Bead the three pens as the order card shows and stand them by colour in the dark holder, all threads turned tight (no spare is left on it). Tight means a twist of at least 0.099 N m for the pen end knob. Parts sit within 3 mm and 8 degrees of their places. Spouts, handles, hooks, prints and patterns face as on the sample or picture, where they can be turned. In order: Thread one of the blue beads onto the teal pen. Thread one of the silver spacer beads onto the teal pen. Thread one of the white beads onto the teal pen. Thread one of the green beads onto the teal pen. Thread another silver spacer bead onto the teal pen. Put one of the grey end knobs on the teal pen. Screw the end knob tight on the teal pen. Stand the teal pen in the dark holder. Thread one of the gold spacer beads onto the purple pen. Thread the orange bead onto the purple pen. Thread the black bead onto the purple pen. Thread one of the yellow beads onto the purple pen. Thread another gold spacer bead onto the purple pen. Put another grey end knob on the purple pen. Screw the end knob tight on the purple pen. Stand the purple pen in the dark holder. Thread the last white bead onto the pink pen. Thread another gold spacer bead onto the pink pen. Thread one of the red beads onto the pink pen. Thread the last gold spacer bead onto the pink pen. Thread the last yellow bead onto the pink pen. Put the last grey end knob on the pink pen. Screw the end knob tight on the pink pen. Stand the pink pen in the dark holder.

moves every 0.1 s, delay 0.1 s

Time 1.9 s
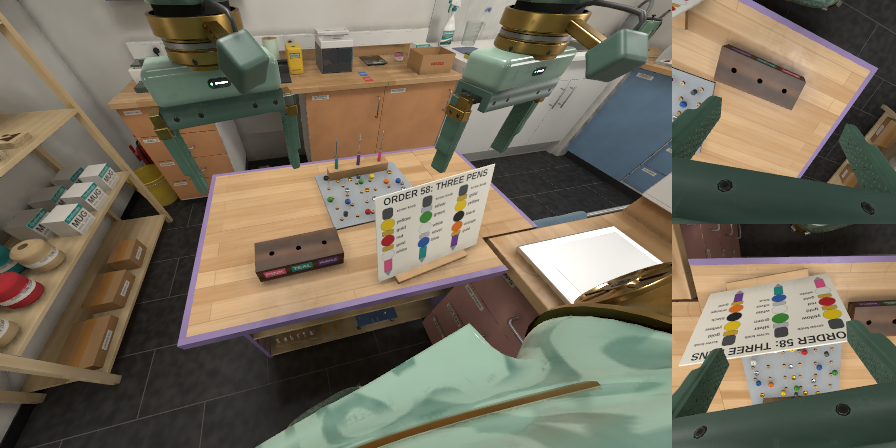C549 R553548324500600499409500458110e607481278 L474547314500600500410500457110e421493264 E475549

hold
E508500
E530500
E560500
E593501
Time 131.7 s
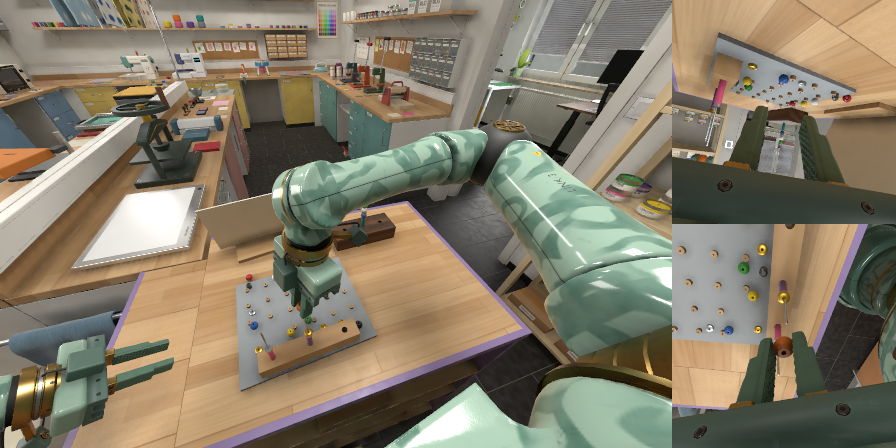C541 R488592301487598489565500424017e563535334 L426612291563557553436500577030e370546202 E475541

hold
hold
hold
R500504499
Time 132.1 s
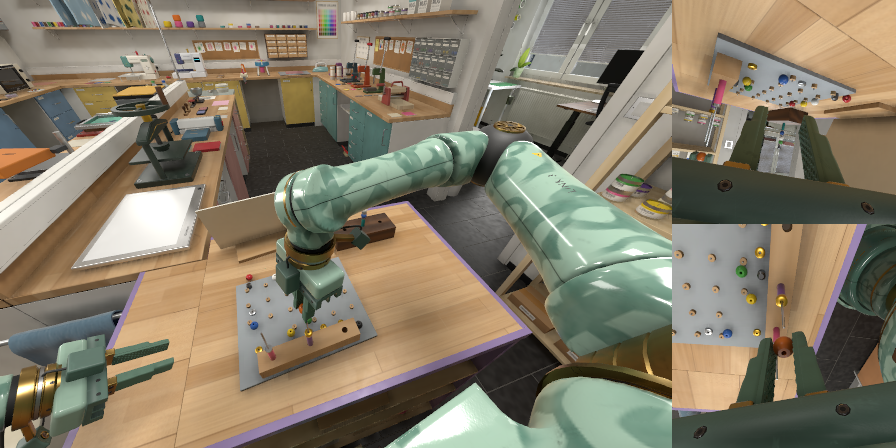C541 R489593301487598489564500424017e563535334 L426612291563557553436500577030e370546202 E475541

R501509498
R501511499
R500511500
R500510500
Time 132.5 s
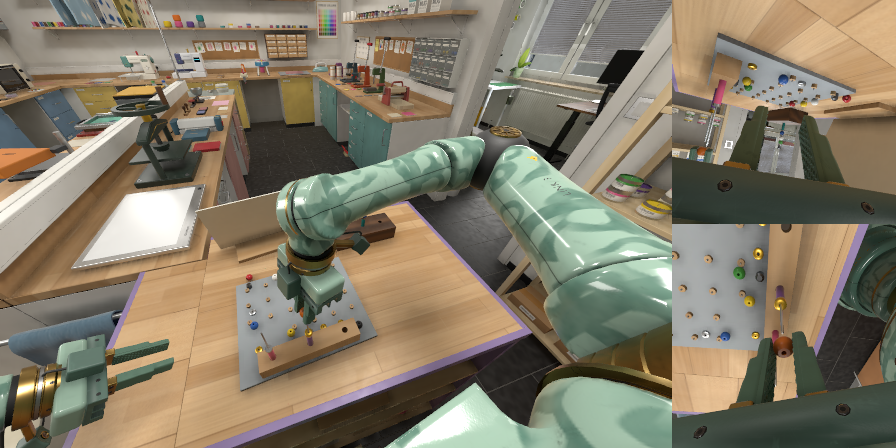C541 R489596301487598489565500424017e563538334 L426612291563557553436500577030e370546202 E475541

R500509500
R501515500
R501523499
R500527500
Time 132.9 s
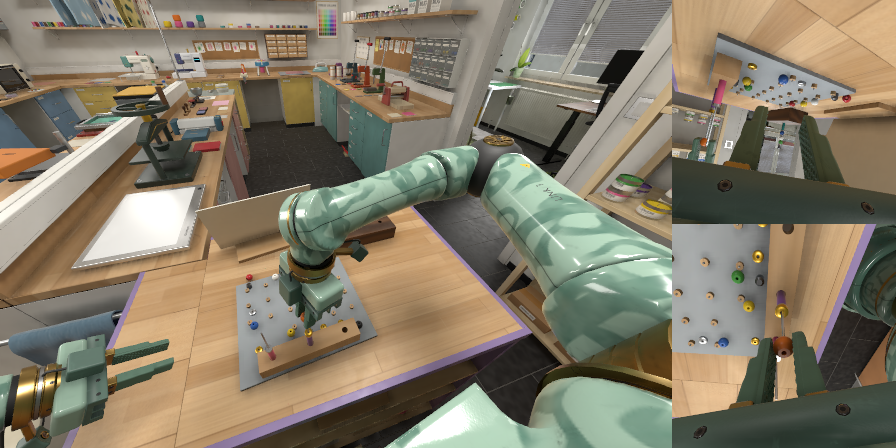C541 R489601301487598488565500424017e563541334 L426612292563557553436500577030e370546202 E475541

R500527500
R501520500
R501512499
hold
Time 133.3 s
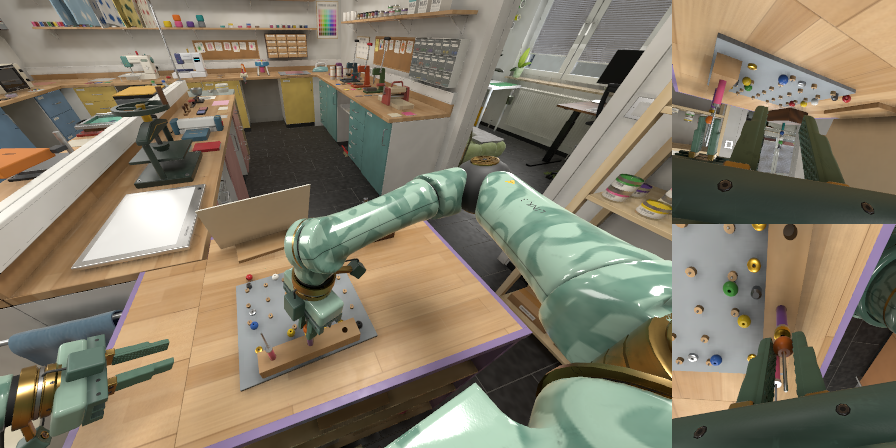C541 R489612301487598488565500424017e563549334 L426612291563557553436500577030e370546202 E475541

R500501500
hold
hold
R500501500500501500511
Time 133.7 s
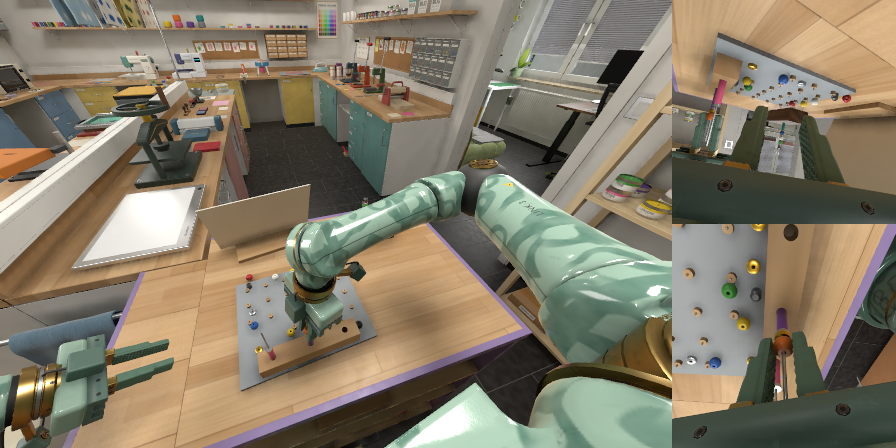C541 R489613301486598488565500424017e563550334 L426612292563557553436500577030e370546202 E475541

hold
hold
hold
R502498500
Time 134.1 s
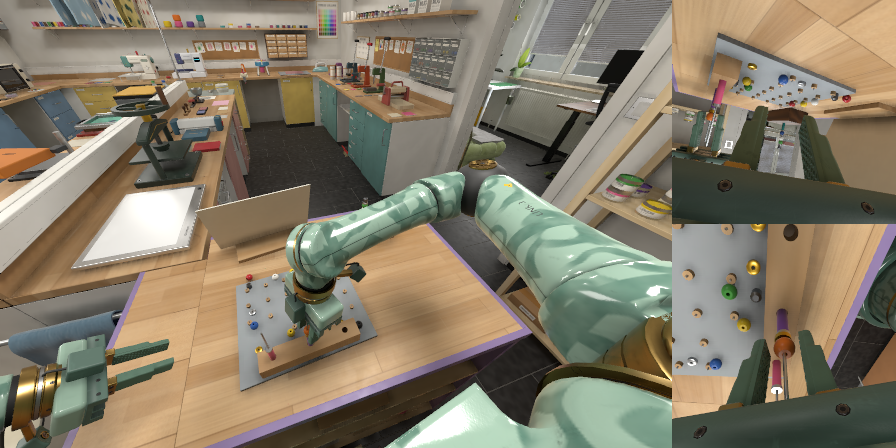C541 R489614301486598489564500423028e563550333 L426612291563557553436500577030e370546202 E475541

R507496505
R514496510
R522501514500502500500
R530507515500504500500
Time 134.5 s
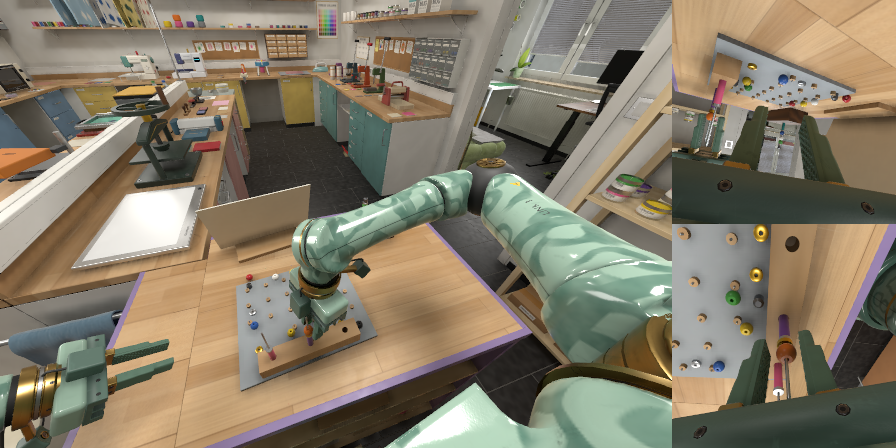C541 R492613303486598489564500423028e567549333 L426612292563557553436500577030e370546202 E475541

R536514516500506499500
R540520516500508499500
R538520514501509500500
R534519512501508500500
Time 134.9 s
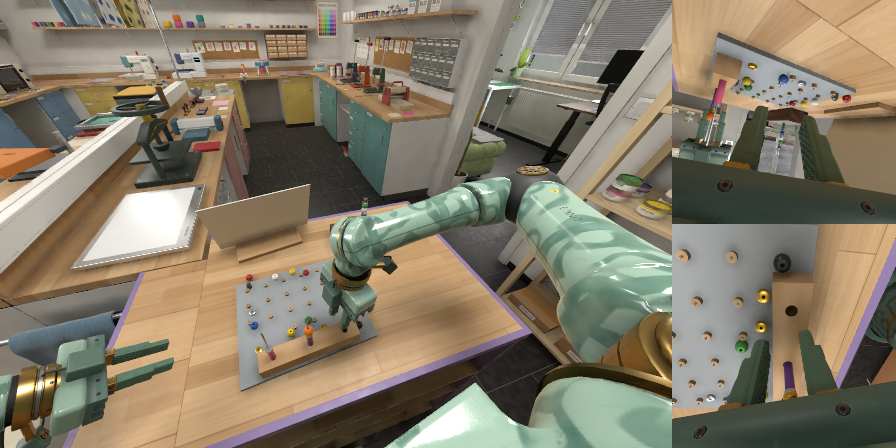C541 R506618310486598489557499418028e584552329 L426612291563557553436500577030e370546202 E475541

R522516508500505499500
R511513504
R503509501
R501505500
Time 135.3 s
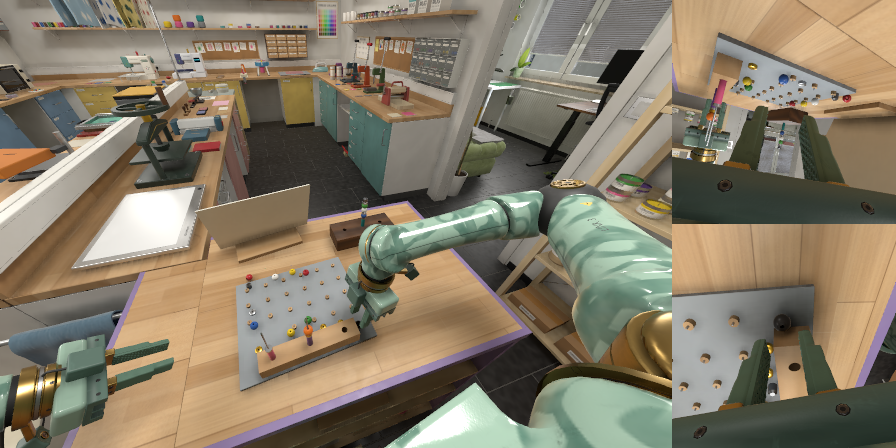C541 R516625314485598491550500413028e595554323 L426612291563557553436500577030e370546202 E475541

hold
hold
hold
R499507499
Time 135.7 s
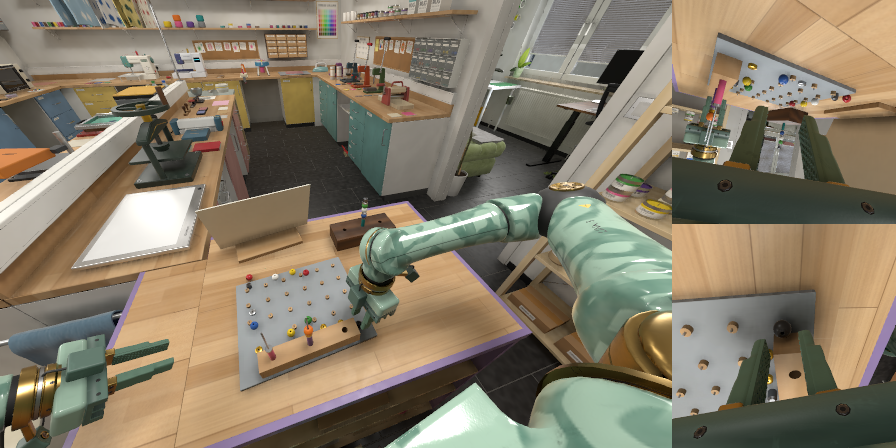C541 R516627314485599491550500414028e595555323 L426612291563557553436500577030e370546202 E475541

R498514499
R499517499
R500515500
R500509500
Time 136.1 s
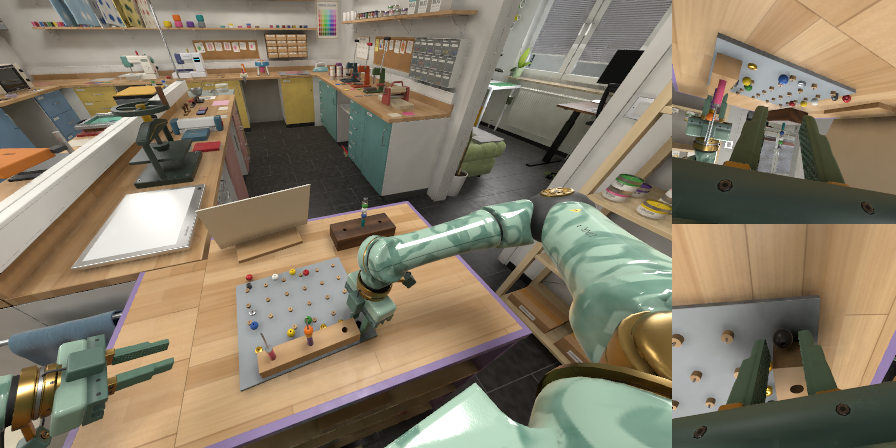C541 R516633313485599491550499414028e593557323 L426612291563557553436500577030e370546202 E475541

R500504500
hold
hold
R500500499500500500472
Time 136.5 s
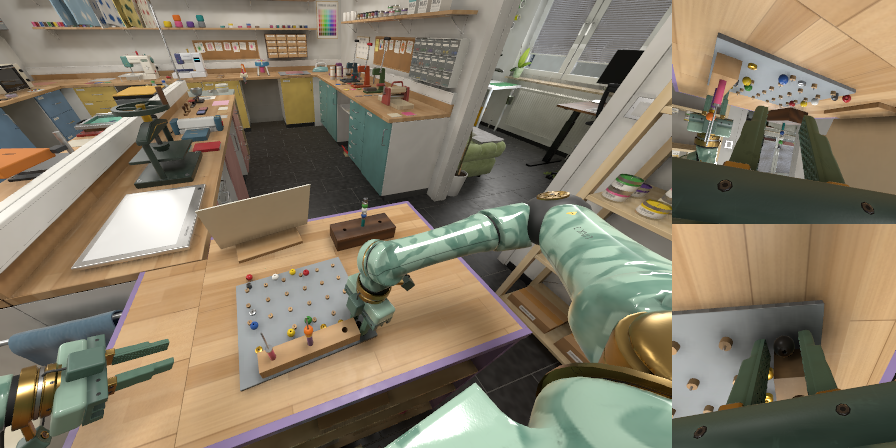C541 R516634314485599491550500414028e593559323 L426612292563557553436500577030e370546202 E475541

hold
hold
hold
R501498500
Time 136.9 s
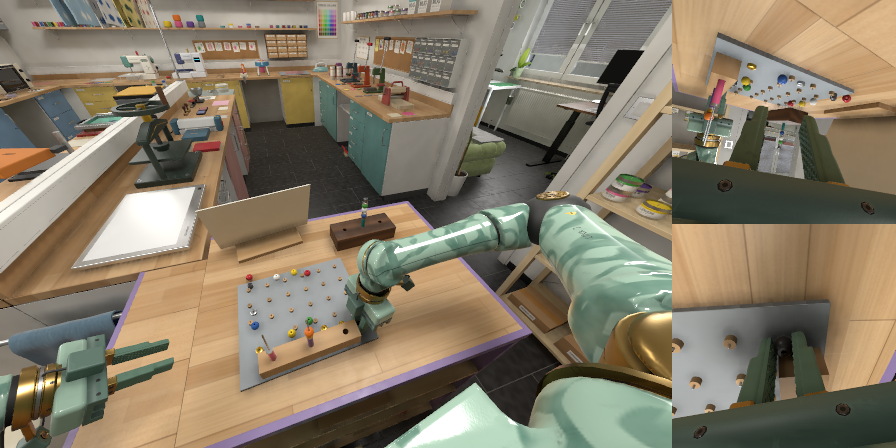C541 R516634313485599491550500414016e593559323 L426612291563557553436500577030e370546202 E475541

R500489500
R499478500
R496463498500499501500
R491453495500498500500
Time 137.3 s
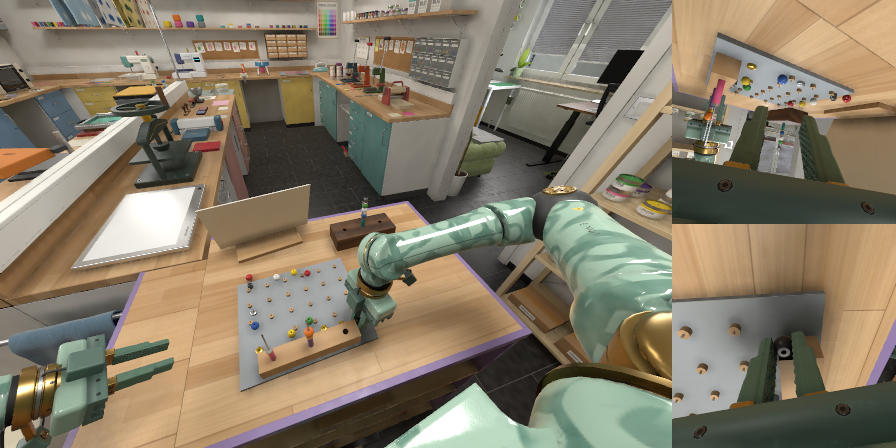C541 R516628313485599491550500414016e594557323 L426612291563557553436500577030e370546202 E475541

R483450491500496500500
R475452488499493500500
R467458484499491500500
R462462481500490500500
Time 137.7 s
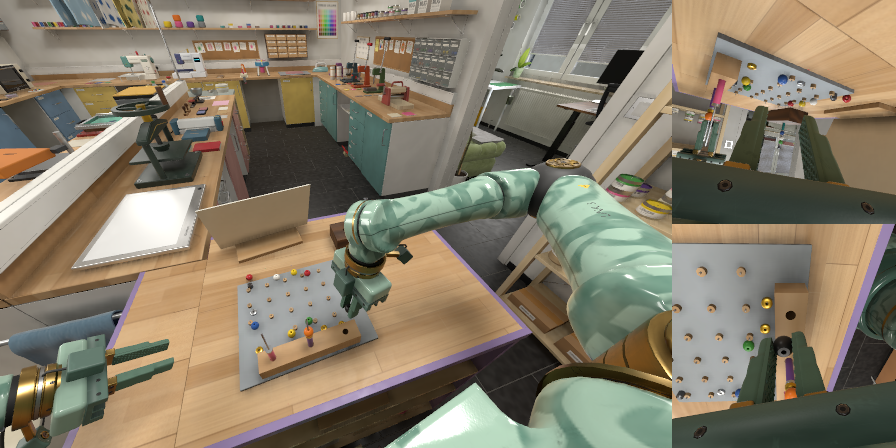C541 R507607310486598490557500418016e588547328 L426612292563557553436500577030e370546202 E475541

R461467480500489500500
R464471482499490501500
R473478486499493501500
R483488491500495501500
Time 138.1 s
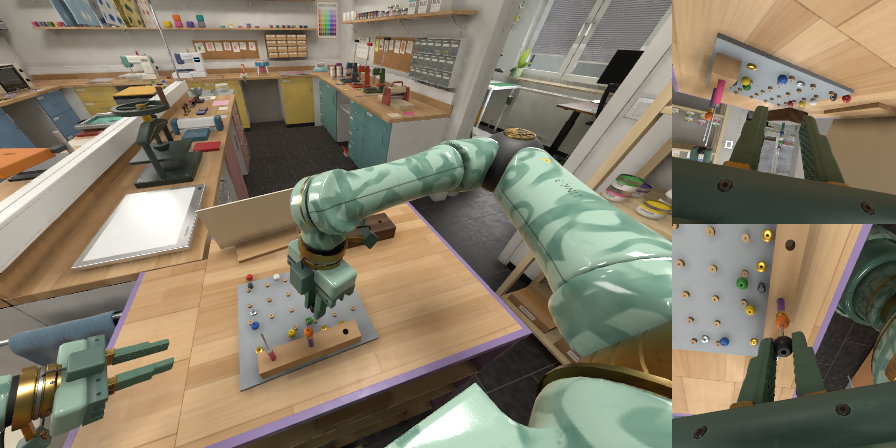C541 R492594302488599488568500427016e569538333 L426612292563557553436500577030e370546202 E475541

R492496496
R498501499
hold
hold
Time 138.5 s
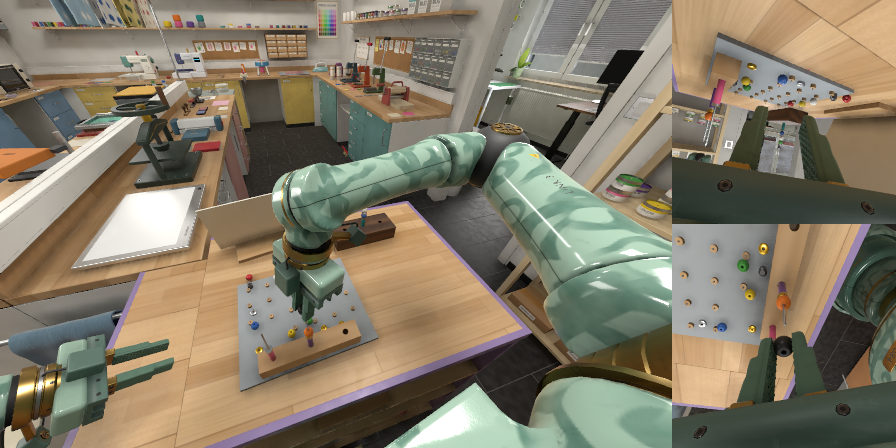C541 R489592300487598488571500429016e563536334 L426612291563557553436500577030e370546202 E475541

hold
R502505499
R503511499
R502512499
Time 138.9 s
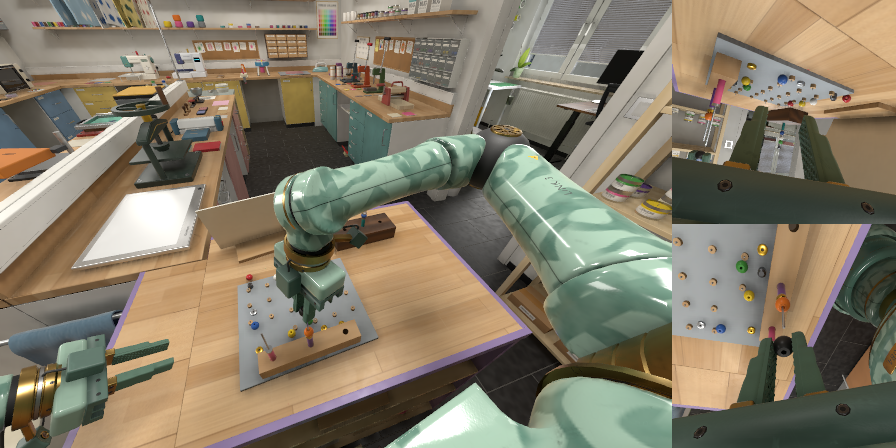C541 R489594300487598488571500429016e563537334 L426612292563557553436500577030e370546202 E475541

R501511500
R500511500
R500512500
R500519500
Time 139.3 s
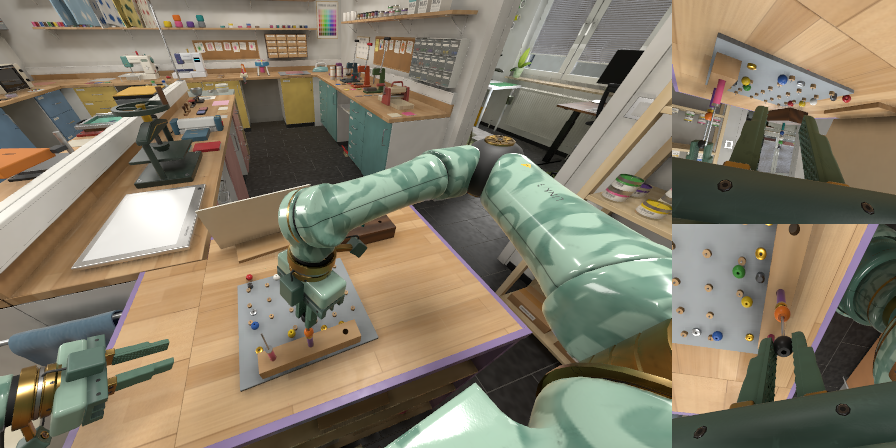C541 R489599300487598488571500429016e563541334 L426612291563557553436500577030e370546202 E475541

R500526500
R500522500
R501514500
hold
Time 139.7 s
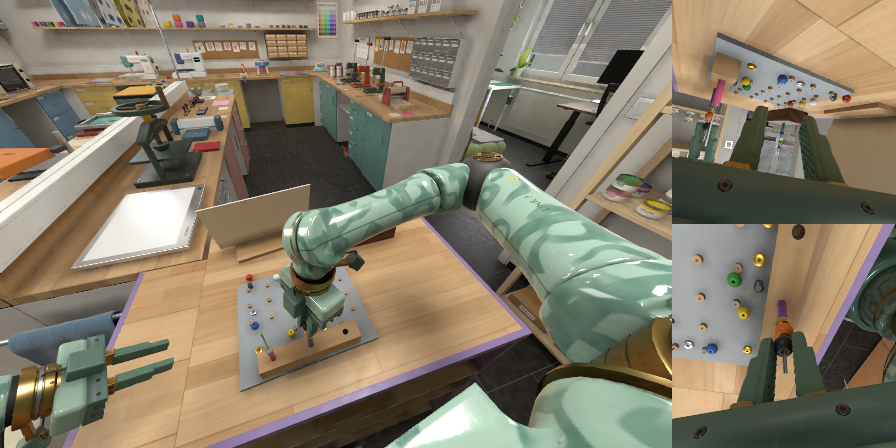C541 R489608300487598487571500429016e563547334 L426612291563557553436500577030e370546202 E475541

hold
R500501500
hold
hold
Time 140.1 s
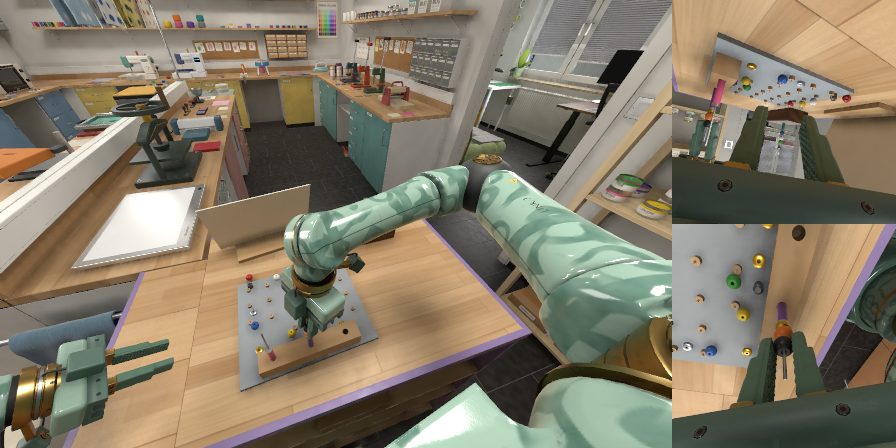C541 R489609300487598488571500429016e563548334 L426612292563557553436500577030e370546202 E475541

R500501499500500499512
hold
hold
hold
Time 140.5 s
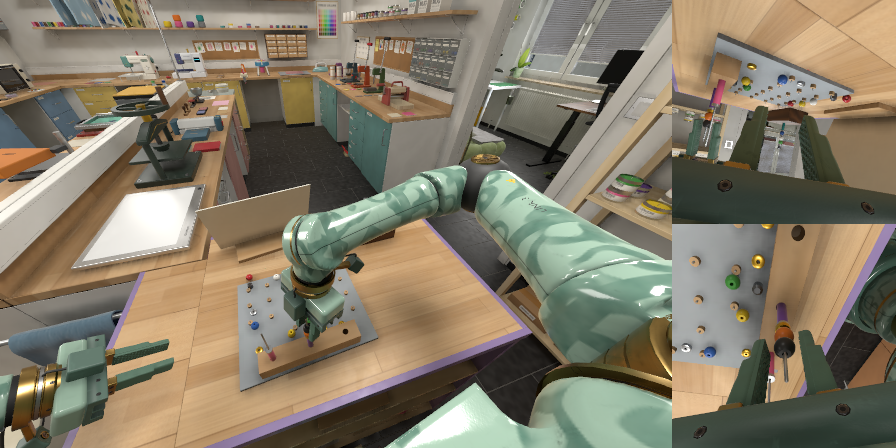C541 R489609300488598487571500429028e563548334 L426612291563557553436500577030e370546202 E475541

R501497500
R501490500
R500480500
R497471501500498500500
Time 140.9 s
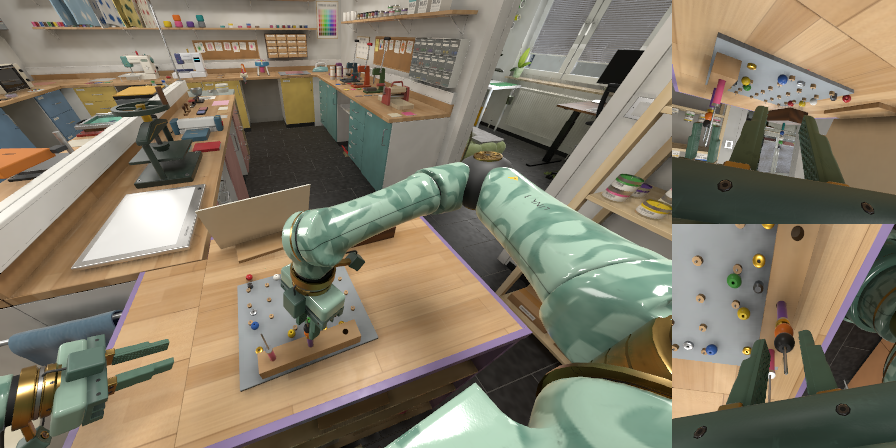C541 R489607300488598488571500429028e563547334 L426612291563557553436500577030e370546202 E475541

R494467503500494500500
R487476508500486500500
R481491512500479500500
R482511511500474500500
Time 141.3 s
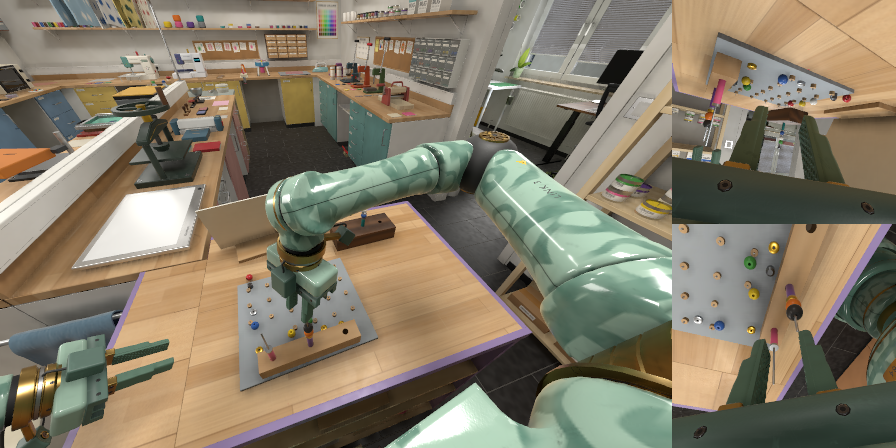C541 R485596303490599486580500441028e560539334 L426612292562557553436499577030e370546202 E475541

R486529509500472500500
R489539508500470500500
R491542506500472501500
R493545505501477501500
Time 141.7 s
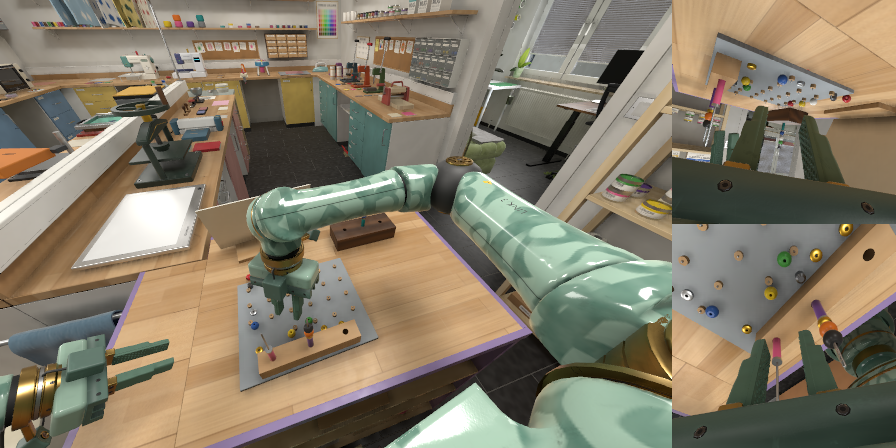C541 R479608307497598482598499479028e552549334 L426612291562558553436500577030e370546202 E475541

R495543504501484500500
R498534502501491500500
R500523500
R501512500
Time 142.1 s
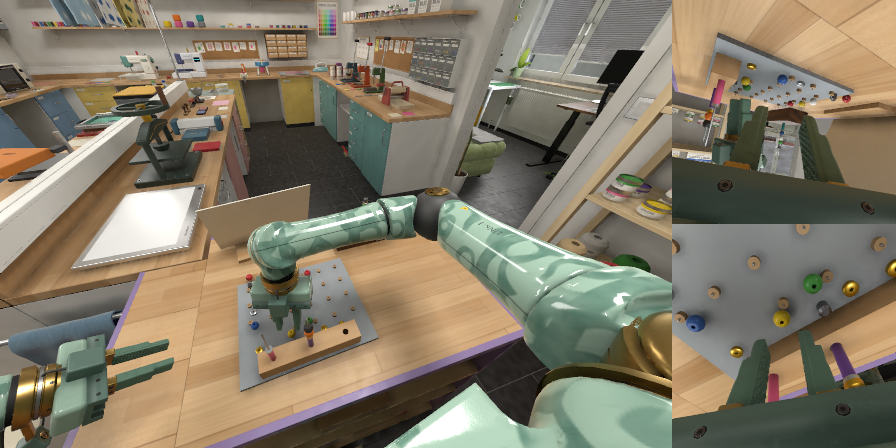C541 R477624308501598482600499500028e548562331 L426612291562558553436500577030e370546202 E475541

R501506500
R500502500
hold
hold
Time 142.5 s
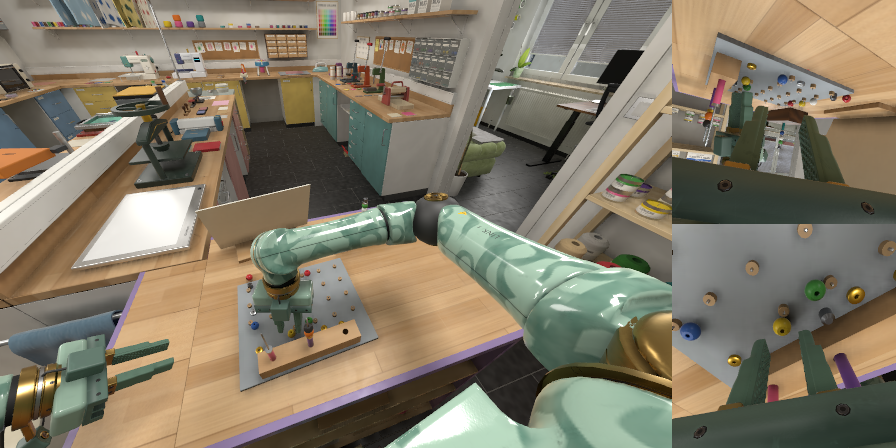C541 R477627308500598483600500500028e548564330 L426612291563557553436500577030e370546202 E475541

hold
R501507500
R501514500
R500517499
R500515500
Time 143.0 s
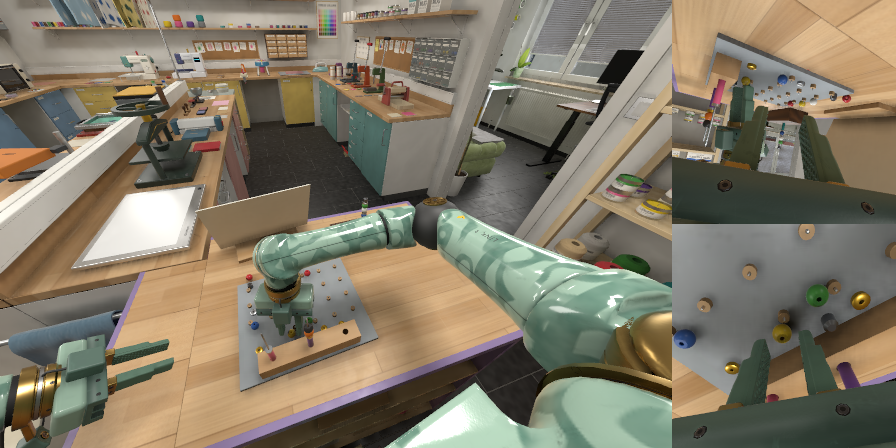C541 R477631308500598483600500500028e548566329 L426612291563557553436500577030e370546202 E475541

R500510499
R500505500
hold
hold
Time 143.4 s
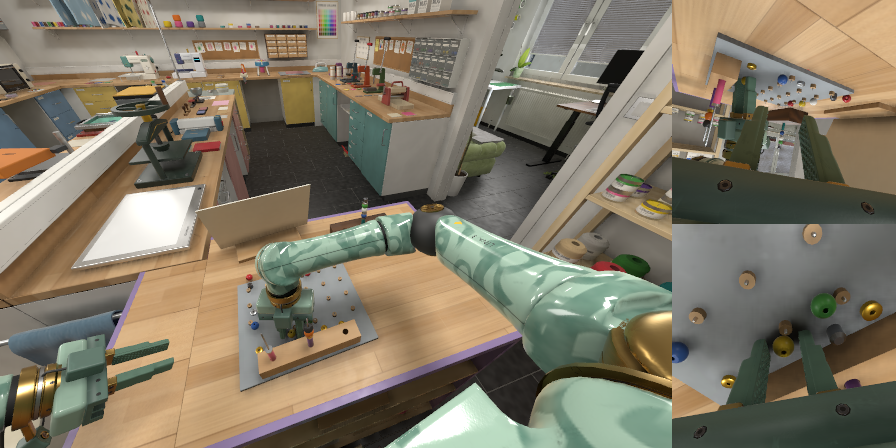C541 R477635308500598483600500500028e548569328 L426612291563557553436500577030e370546202 E475541

R501499499500500500472
hold
hold
R500500500
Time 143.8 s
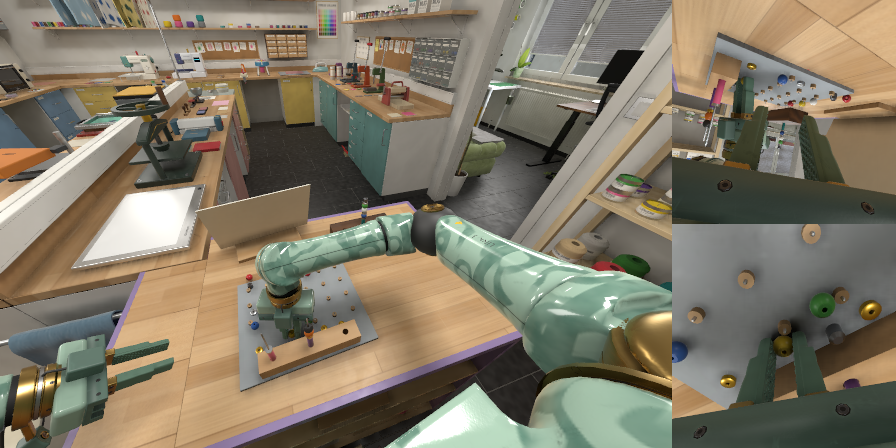C541 R477635308500598483600500500017e548569328 L426612291563557553436500577030e370546202 E475541

R500498500
R500490500
R501480499
R504467497
R507456495
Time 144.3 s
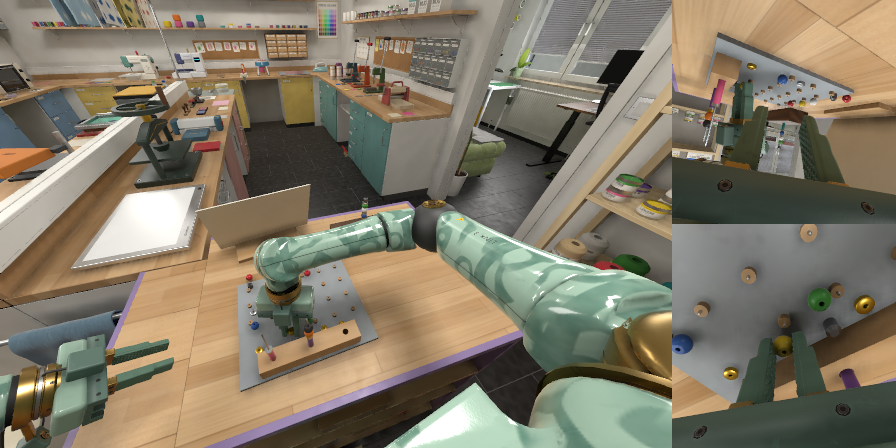C541 R477630308500599483600500500017e548566329 L426612291563557553436500577030e370546202 E475541

R508450495
R508448494
R508447494
R509450493499499500500
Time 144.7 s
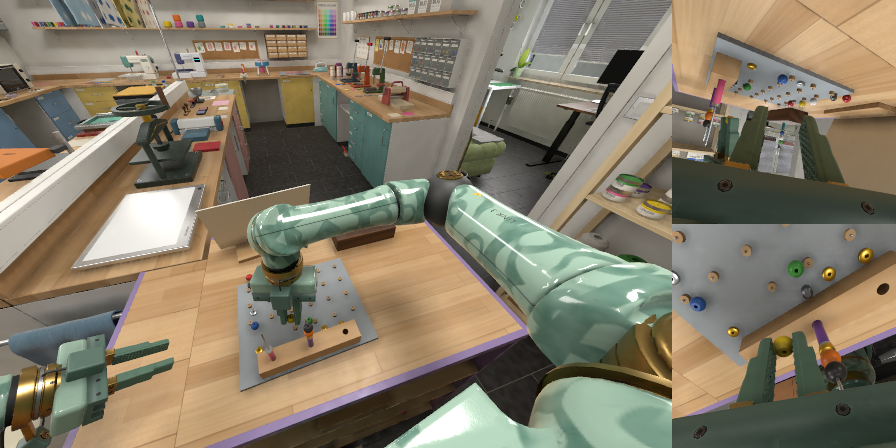C541 R480610306500599483600500499017e551553333 L426612291563557553436500577030e370546202 E475541

R515459490
R520471487
R518485488
R512496492
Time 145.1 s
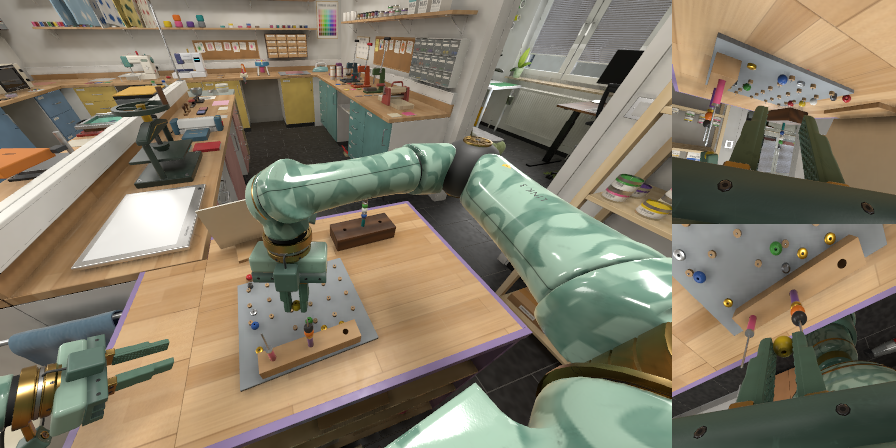C541 R486593302500599483600500500017e556540334 L426612292563557553436500577030e370546202 E475541

R506502496
R502503499
hold
hold
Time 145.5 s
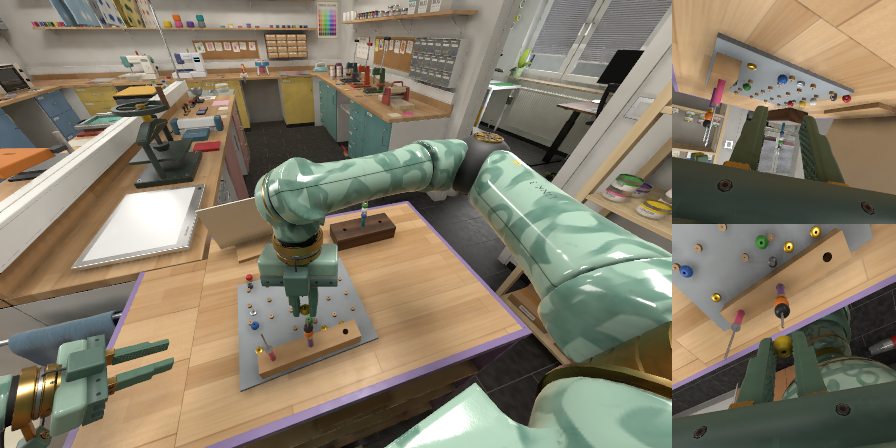C541 R490593300500598482600500500017e558539334 L426612291563557553436500577030e370546202 E475541

hold
R500505499
R500509498
R501511498
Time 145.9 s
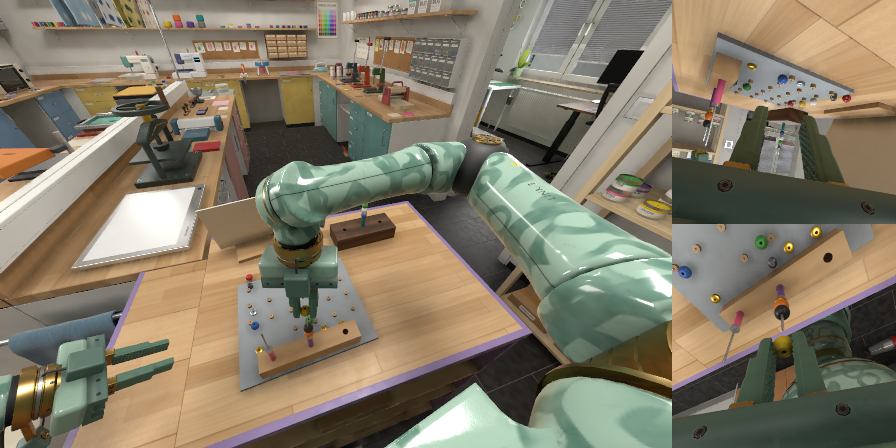C541 R490594300500598482600500500017e558540334 L426612292563557553436500577030e370546202 E475541

R501510500
R500509500
R500508500
R500513499
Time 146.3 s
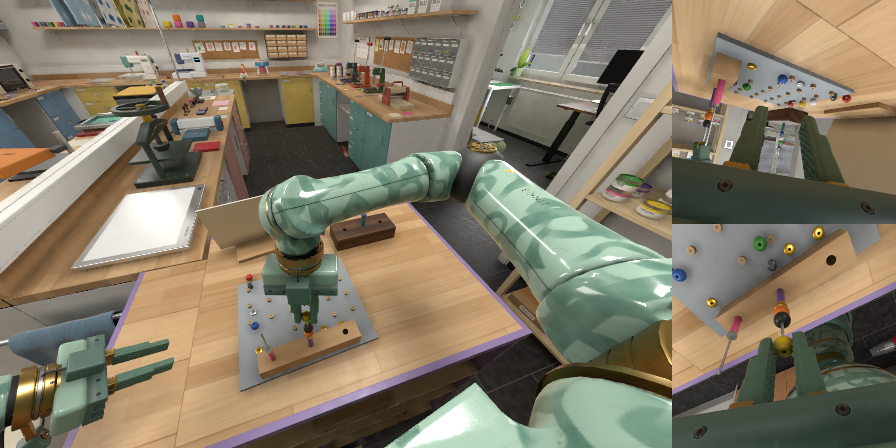C541 R490598300500598482600500500017e558543334 L426612291563557553436500577030e370546202 E475541

R500517500
R500514500
R501509500
R500504500
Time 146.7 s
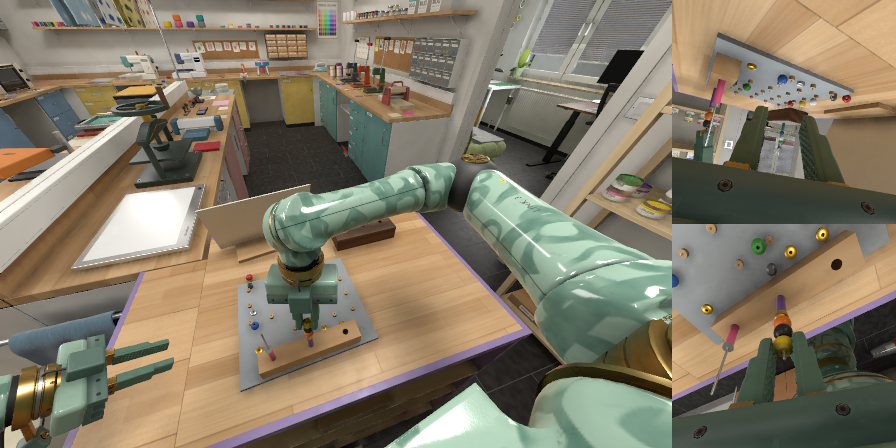C541 R490604300500598482600500500017e558548334 L426612291563557553436500577030e370546202 E475541

R500501499
hold
hold
R501500500500500500510
